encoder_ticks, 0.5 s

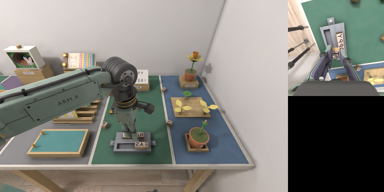R joints -93 109 71 134 -119 -87 -131, 522 91 88, 0 -7 -100, 100 -6 0, 22. Torso joints 597. Base. Camera 239 11 513, 75 10 -66, 13 -99 0
994,3285,2859,3574,691,1060,557,22,597,0,0,2048

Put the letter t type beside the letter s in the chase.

939,3289,2867,3625,698,1092,447,17,597,0,0,2048
